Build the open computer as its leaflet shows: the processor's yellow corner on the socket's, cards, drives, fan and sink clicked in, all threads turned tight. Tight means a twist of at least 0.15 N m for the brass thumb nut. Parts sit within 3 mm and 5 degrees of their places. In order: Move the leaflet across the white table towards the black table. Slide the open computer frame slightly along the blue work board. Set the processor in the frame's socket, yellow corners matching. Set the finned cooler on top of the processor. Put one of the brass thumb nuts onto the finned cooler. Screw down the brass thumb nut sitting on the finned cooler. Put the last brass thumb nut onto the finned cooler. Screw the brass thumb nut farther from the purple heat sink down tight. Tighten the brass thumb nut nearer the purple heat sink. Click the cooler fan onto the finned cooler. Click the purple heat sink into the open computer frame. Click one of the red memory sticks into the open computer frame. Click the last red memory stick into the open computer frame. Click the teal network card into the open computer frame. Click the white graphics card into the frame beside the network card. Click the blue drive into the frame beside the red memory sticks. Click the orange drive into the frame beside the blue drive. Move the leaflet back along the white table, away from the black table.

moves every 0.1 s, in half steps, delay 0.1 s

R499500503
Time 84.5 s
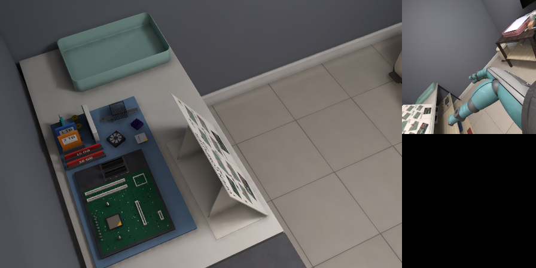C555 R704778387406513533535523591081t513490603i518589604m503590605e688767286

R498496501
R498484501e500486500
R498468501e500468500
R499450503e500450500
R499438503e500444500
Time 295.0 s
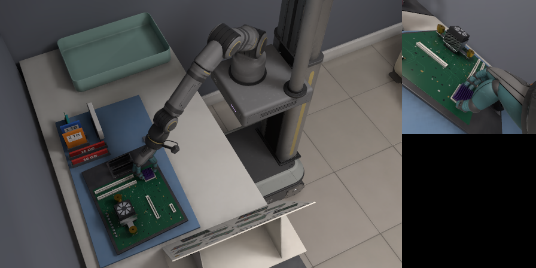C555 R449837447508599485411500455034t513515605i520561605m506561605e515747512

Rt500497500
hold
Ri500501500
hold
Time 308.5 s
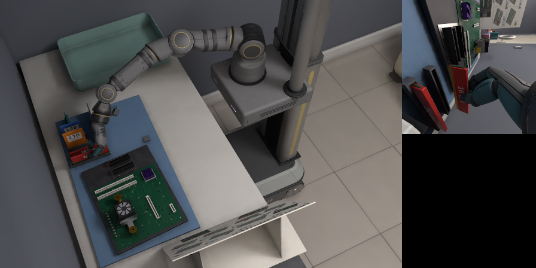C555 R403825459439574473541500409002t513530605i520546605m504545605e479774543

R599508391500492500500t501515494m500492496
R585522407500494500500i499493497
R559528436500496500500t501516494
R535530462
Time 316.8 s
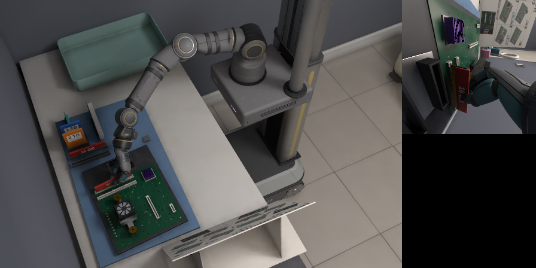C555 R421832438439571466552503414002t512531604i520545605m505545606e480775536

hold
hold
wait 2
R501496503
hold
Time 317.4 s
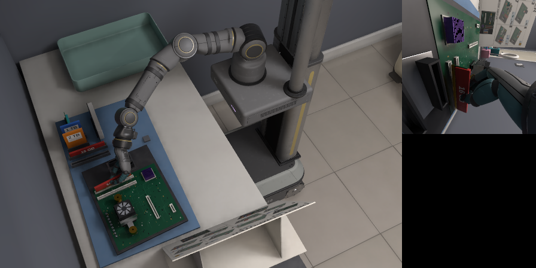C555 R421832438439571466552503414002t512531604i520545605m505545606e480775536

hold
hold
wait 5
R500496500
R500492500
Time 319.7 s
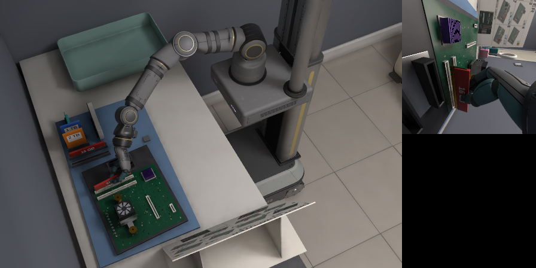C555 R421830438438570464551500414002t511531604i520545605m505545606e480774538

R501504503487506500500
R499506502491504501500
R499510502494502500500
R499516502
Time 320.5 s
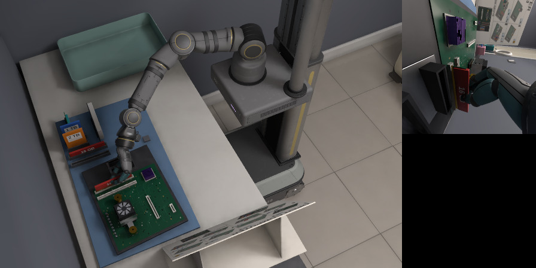C555 R422833438437567461548494412002t511531604i520545605m505545606e478777541

hold
Rt500509497i499497499m500495497
Rt501500500i500499500m500499500
Rt500499500i500501500m500501500
Rt500499500i500502500m500502500
Rt500499500i500503500m500502500
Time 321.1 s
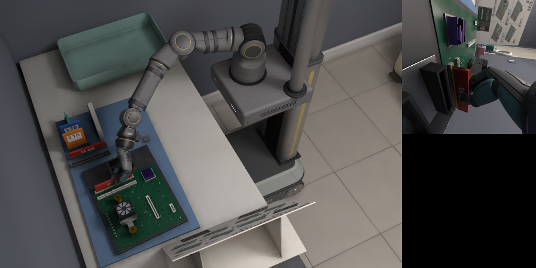C555 R422833438437567461548494412005t511529605i520546605m505546606e478777541

Rt500498500i500503500m500503500
Rt500495500i500505500m500507500
Rt501497500m500506499
Rt501499500i500503500m500503499
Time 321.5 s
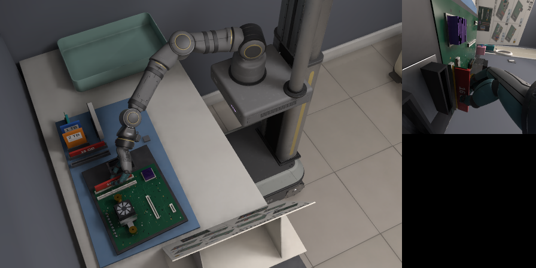C555 R421833438437567461548494412013t511526605i520550605m505552606e478778541

hold
Ri500501500
hold
hold
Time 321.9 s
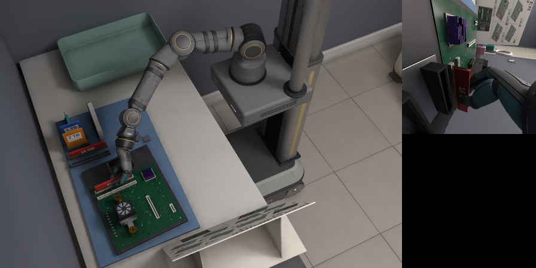C555 R421833438437567461548494412015t512525605i520552605m505553605e478778541

hold
R500500500503500499500
R500498500508502495500
R498496499513502492500
R498494499516504491500
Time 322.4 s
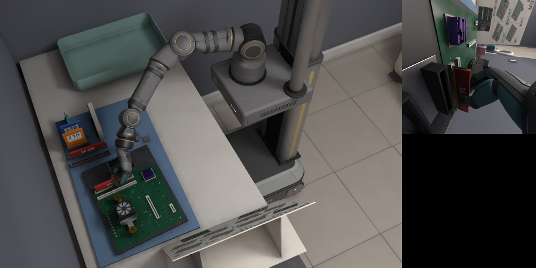C555 R421833438438569463547495412015t512525605i520553605m505553605e479777540

R498494499515502493500
R498494499510502495500
hold
hold
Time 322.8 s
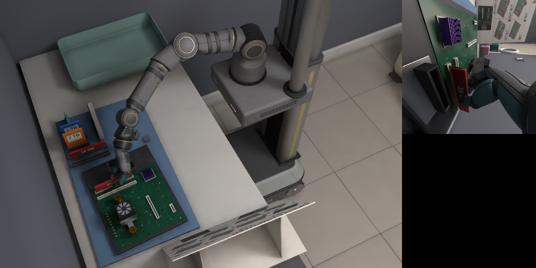C555 R421833438440574469546500411015t512525605i520553605m505553605e481774535

hold
Rt501504500i500498500m500497500
Rt501506500i500496500m500495500
Rt500506500m500495500
Rt500506500i500496500m500495500
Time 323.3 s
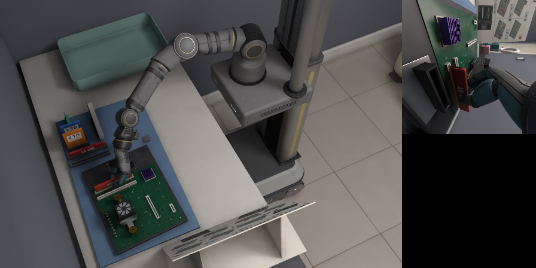C555 R421832438440574470546500411010t513528605i520551605m505551605e481774534

Rt500506500i500496500m500495500
Rt500500499i500496500m500500499
Rt500504499i500499500m500498499
Rt501511497i499498499m500495498
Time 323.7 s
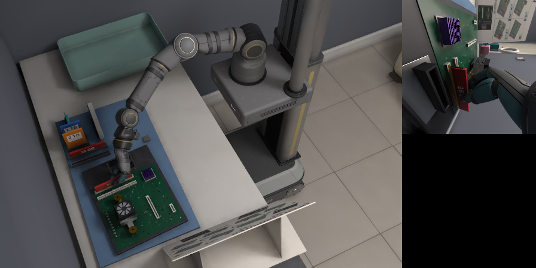C555 R421832438440574470546500411005t513530605i521547606m505548606e481774535

Rt502517494i498495498m499492497
Rt502520492i498493497m499491496
Ri498492497
Rt502517493m499490495
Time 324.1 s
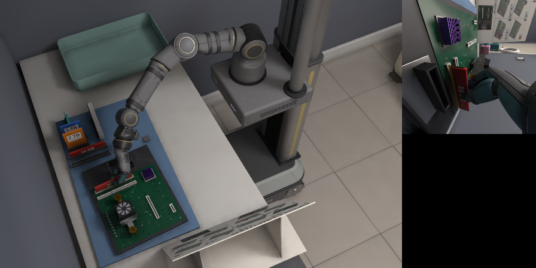C555 R421832438440574470546500411002t512533605i520547605m505548606e481774535

hold
hold
Rt504529485i498487494m500485492
R500500500t507542471i496479489m499478486
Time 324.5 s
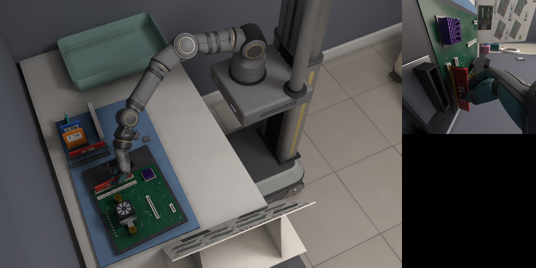C555 R421833438440574470546500411002t512533605i519547605m504547606e481774535

R500506500t509545465i495477487m500476483
R500514500m500476483
R502520501
R501526503
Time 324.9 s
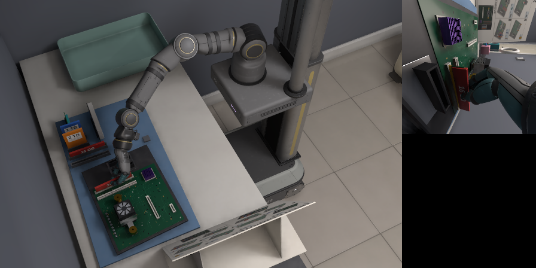C555 R421833438440574469546500411000t512534604i520546605m505547605e481774534

R499532502501500498500
R499536502
hold
hold
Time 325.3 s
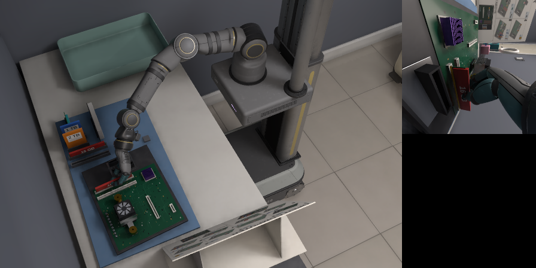C555 R422834438440573469545499411000t509535604i520546605m505548606e481775535

hold
hold
R496514505
R496502505
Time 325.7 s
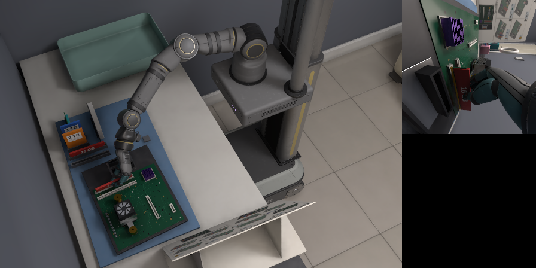C555 R422834438440573469545499411000t508536603i520546605m505549606e481775535

R496498505
R496500505
hold
hold
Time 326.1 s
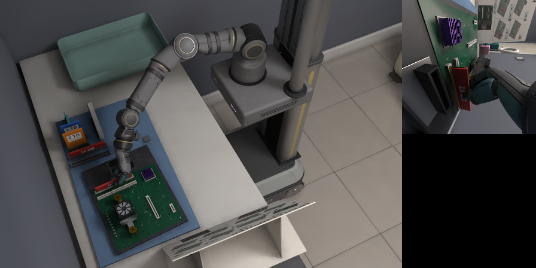C555 R421833438441574469546499411000t511535604i520547605m505548606e481774535

hold
Rt504526487i497488495m499486493
Rt499500500i500499500m500499500
Rt500499500i500501500m500501500
Rt500499500i501501500m499502500
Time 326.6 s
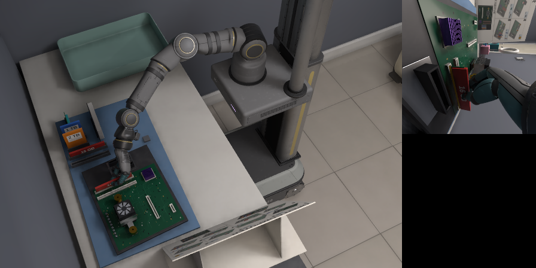C555 R421833438441574469546499411002t511534604i519548605m506549606e481774535

Rt501499499i500502499m499502499
Rt501499499i500502499m500503499
Rt502494500i500505500m500504500
Rm500502500
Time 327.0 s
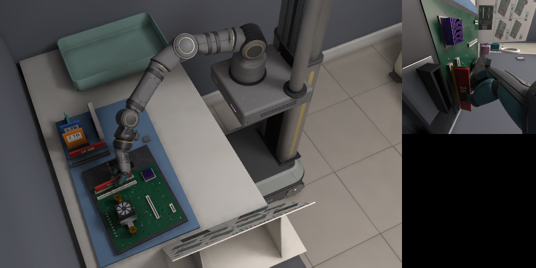C555 R421834438441574469546500411006t511532604i520550605m505551605e481775535

Rt501496501i500502501m500499500
Ri500499500
hold
R500496500t501500500
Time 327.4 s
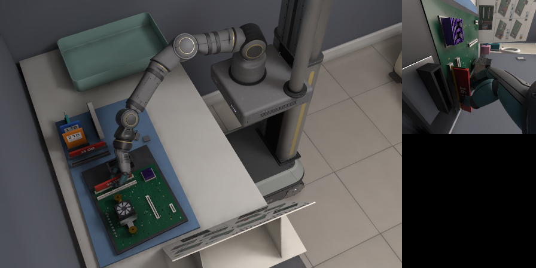C555 R421834438441574470546500411014t512526605i520553606m505552605e481775535

R500494500
hold
R499494502
hold
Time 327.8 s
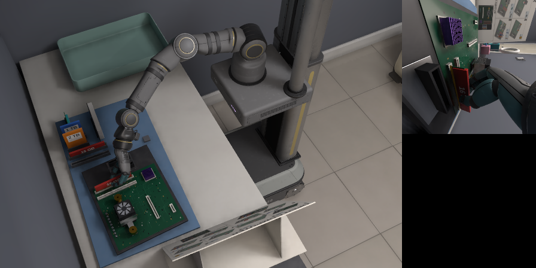C555 R421833438441574470546500411013t513527605i520552605m505552605e481774535

R499494502
hold
hold
hold
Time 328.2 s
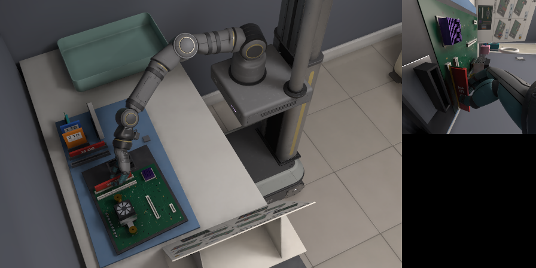C555 R421833438441574469546500411013t513527605i520552605m505552605e481774535

Rt500502500i500498500m500497500
Rt500505500i500495500m500495500
Rt500505500m500495500
Rt500505500i500495500m500494500
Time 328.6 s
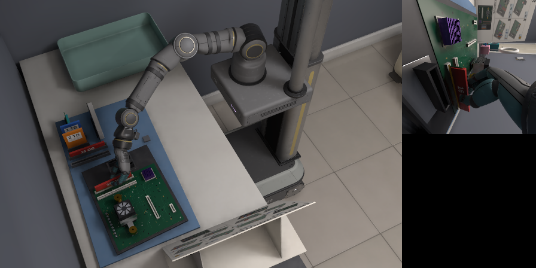C555 R421832438441574469546500411009t513528605i520550605m505549606e481774535

Rt500501500i500495500m500499500
Rt500500499m500500499
Rt501508498i499498499m500496498
Rt501515495i498496498m499493497
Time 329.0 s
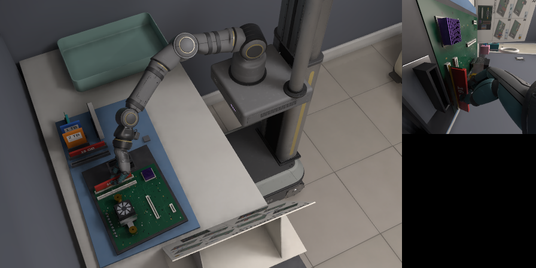C555 R421832438441574469546500411005t513529605i521546606m505547606e481774535

R499500502t502519493i498493496m499491496
hold
hold
hold
